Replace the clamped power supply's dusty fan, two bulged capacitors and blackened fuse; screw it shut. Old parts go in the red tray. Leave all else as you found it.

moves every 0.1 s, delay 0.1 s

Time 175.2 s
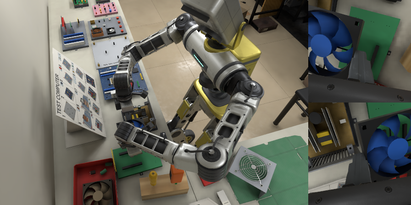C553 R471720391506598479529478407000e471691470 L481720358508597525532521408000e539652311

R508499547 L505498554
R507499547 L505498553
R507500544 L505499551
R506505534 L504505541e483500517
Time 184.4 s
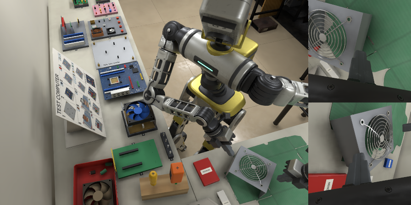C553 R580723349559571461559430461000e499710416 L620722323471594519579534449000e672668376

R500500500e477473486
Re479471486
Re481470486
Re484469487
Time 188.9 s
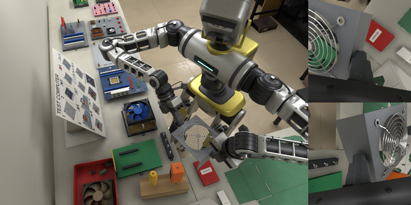C553 R526703372545571446546430445000e450667451 L553703340480595526560533427000e635654315

R467498521499505500500 L456497521501506502500e445492483
R467499522499505500500e504490550 L456498523501506502500
R467498522499506499500 L456498523501506501500
R467498523499506499500 L457498524501506501500
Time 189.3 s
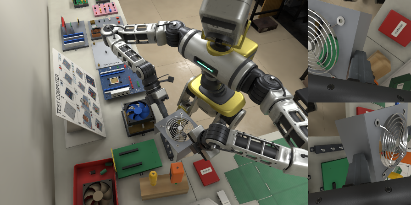C553 R511703381540571443541430442000e449664473 L534703347482594527554533422000e612650307

R467499523499506500500 L457499524501506502500
R468499523499506500500 L457499525501506502500
R469499524499506500500 L457499525501506501500
R469500525499506499500 L458499527501506501500e451497511
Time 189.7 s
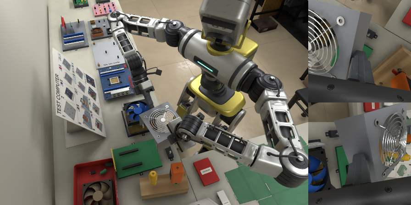C553 R496703392535571439535430438000e456661494 L517703356484595529547533418000e589649306

R470500526499505500500 L460499528502506502500e453498515
R472501527499506500500 L461500530502507502500e456500517
R474502529499506500500 L463501532501507501500
R478504533499506500500 L467503536501506501500
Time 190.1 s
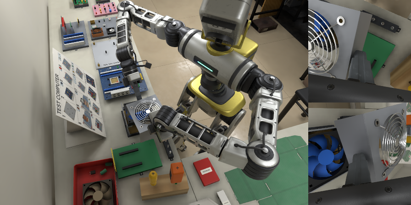C553 R483703404529571436530430435000e467657511 L500704366487594530540533414000e569649312

R483506536499506500500 L473504539501506501500
R490507536499506499500 L481506540501506501500
R495508534500505499500e535494522 L486507538501506502500
R499511523500503500500e523496513 L491510528
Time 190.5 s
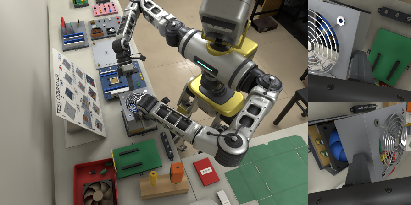C553 R475706417524571434524429434000e482652524 L489706378490595531533533411000e553651321

R501511510e510498506 L495511516502502501500
R501508502 L498506508
hold
L500498504
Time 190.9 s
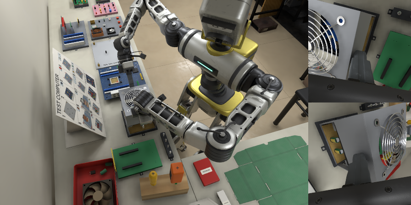C553 R473710426521571433522430432000e488651527 L486711387490594532528533410000e548653325

hold
hold
R502501498499501499500 L499500504
R502503498 L498503504
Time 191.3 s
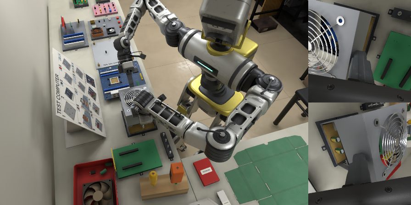C553 R473711426521571433522430432000e488651527 L486711387490594532528533410000e548653325

R502504498 L498504504501501500500
R502505497 L499504504
R502505497 L500504504
R502504497 L500504504
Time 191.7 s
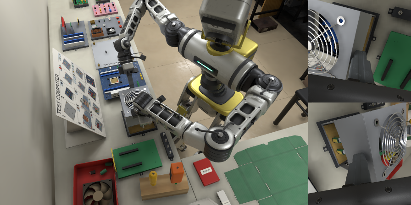C553 R473713427521571433521430432000e488651527 L485713387491594532528533410000e547654325

R502502497
hold
hold
R501508497 L499507504
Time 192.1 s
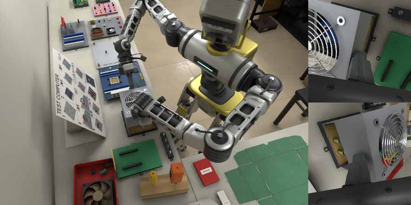C553 R473714427521571433521430432000e487651527 L485714387491594532528533410000e547655325

R501517497 L499516504
R502522497499500500500 L500521504
R502523497 L500522504e500510501
R502524498e488505493 L500523504e499509502
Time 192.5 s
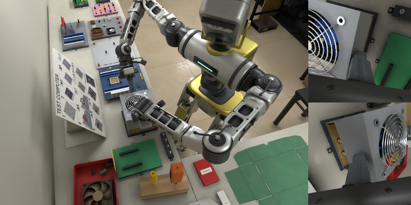C553 R473722427521571433520430432000e485652525 L485722387491594532528533410000e547659326

R501522497 L499522504
R501517497 L499517504
R501511497 L500511504
R502509497 L500508504
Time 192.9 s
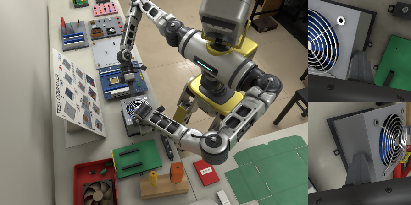C553 R473730427521571433521430432000e481653523 L485731387491594532528533410000e546663327

R501507497 L499506503
R502504497 L499503503
hold
L500500504501500501500
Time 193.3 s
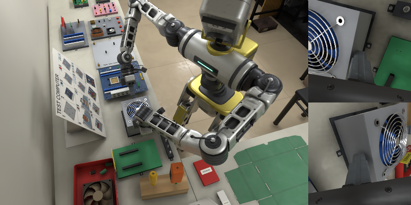C553 R473733427520571432521429432000e479654522 L485733387491594532528533410000e546664327

hold
hold
R500500500 L501500500
R499499504 L502499496
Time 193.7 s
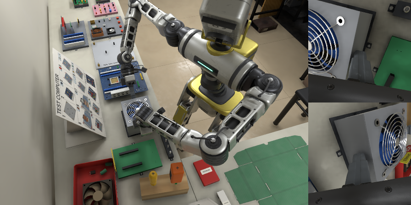C553 R473733427520571432521429432000e479654522 L485733387490594532528533410000e547664327

R498499507 L502499493
R498499507 L502499492
R499500505
hold
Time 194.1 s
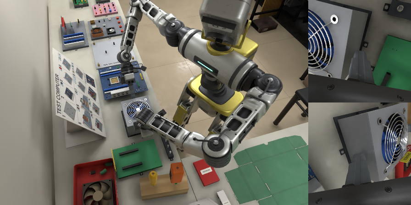C553 R473733429521570432521429433000e481654523 L486733384490594532528534410000e548665325

L500500500
hold
R500499500 L500499498
R499492503 L502492493
R498483507 L504482488
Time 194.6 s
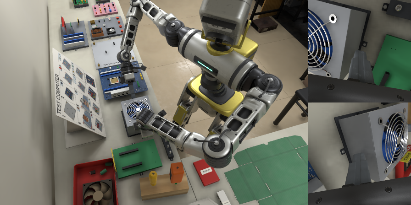C553 R473732430521570432521429433000e481653523 L487732384490594533528534410000e549665325

R497475511 L503470490
R497471512 L501463495e505478494
R497474510 L500466499
R498481508 L500475500
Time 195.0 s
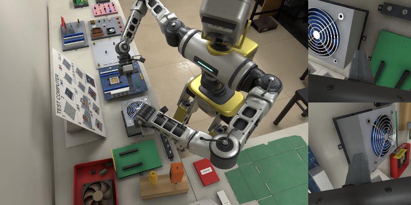C553 R471721434521571432521429433000e489650528 L488719380490594532528534410000e552658322

R499490504 L500487500
hold
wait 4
L500500501
hold
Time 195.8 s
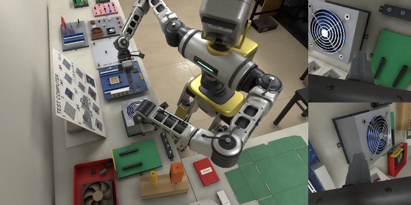C553 R471718436521570432521429433000e493649530 L488714380490594533528534410000e552655321

hold
hold
B500500496
B500500483
B500500466
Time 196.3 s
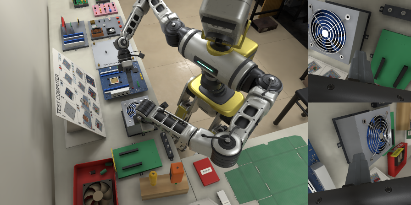C553 R471718436521570432520429433000e494649530 L487714381490594533527534410000e551655322

L499500501 B500500451
R500500501 B500500440
R500500501 L500500501 B500500434
R500500501 L500500501 B500500435
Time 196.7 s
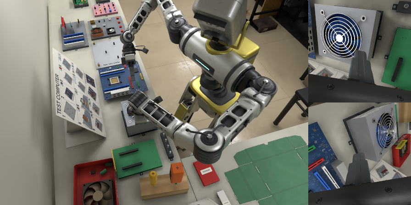C553 R473718450511570430511429430000e508649539 L481714393495594534515534407000e537655325

B500500441
B500500452
B500500467
R500500499 L500500499 B500500484
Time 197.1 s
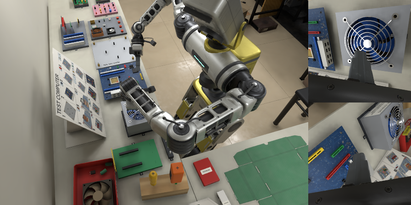C553 R477718465500570429500429430000e529649548 L477714408500594534500534406000e519655333

R499500498 L500500498
hold
R500500500
hold
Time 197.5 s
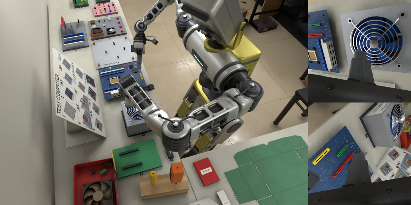C553 R479718469497570429497429430000e532649549 L476714411502594534496534406000e516655334

hold
hold
R496499490500496500500 L500492500
R491498480500492500500 L502486498499499500500
R487498470500489500500 L511493489496496500500
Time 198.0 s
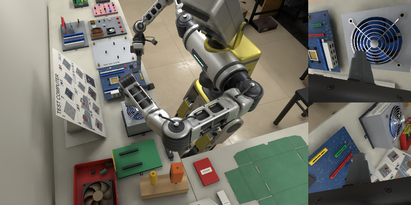C553 R478717466500570429500429430000e530650549 L476712411501594534496534406000e516654334

R485497464500487500500 L521506480492492499500
R485496461500486500500 L529513472488489498500
R485496463500486500500 L534515468487487498500e513486484
R487497470500488500500 L536515467486486498500
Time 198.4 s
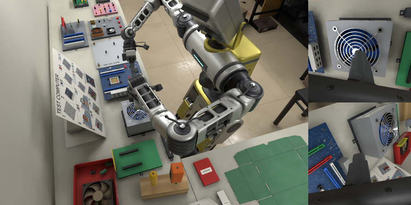C553 R472716451514570430513429431000e509656545 L486715402500598521509521403000e520650329

R491498479500492500500 L536515467486487498516
R495499489500496501500 L536521468488489499500
L534528470491491499500
R500499500500500500500 L529536476
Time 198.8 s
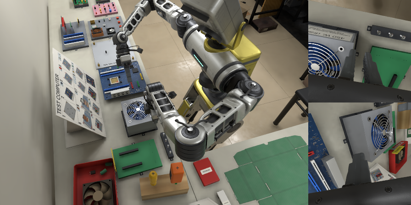C553 R469716443521571432521429432000e496659538 L502723388499600502527503404016e526646323

L521541482e508520491
L512537490
L504527497
L501515500
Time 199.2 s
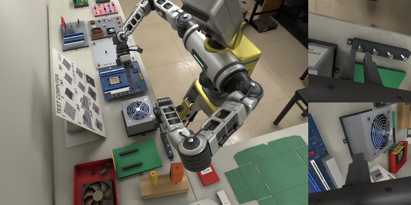C553 R469715443521571432521429432000e496659538 L510739382500600500529500404016e529654318

hold
hold
L499499500500500500484
hold
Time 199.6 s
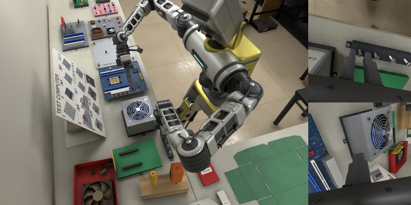C553 R469715443521571432521429432000e496659538 L510741382500600500529500404016e529657319

hold
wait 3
L500496501
L500490501
L500480500
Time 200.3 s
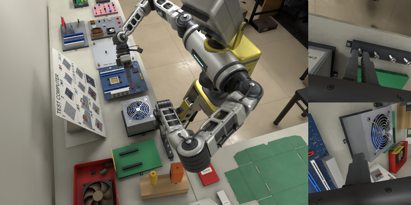C553 R469715443521571432521429432000e496659538 L509741382500600500529500404008e529656319

L499472500
L494464504
L488459509e497474506
L480460515
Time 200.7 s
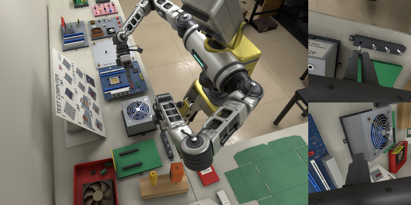C553 R469715443521571432521429432000e496659538 L508729383500600500529501404008e530650318

L474465519
L468477523
L462489527
L460497530
